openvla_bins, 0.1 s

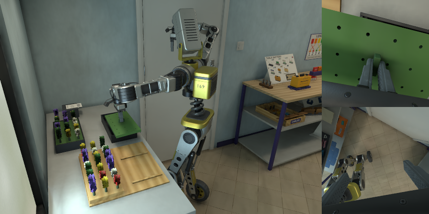R 114 -462 1902, 0 91 41, 45 -37 81, 110. L -255 79 1550, 6 91 41, -41 -35 84, 12. Base. Camera 839, 0 -91 -41

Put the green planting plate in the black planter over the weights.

128 128 128 128 128 128 255 123 125 140 128 128 128 0 128 128 128
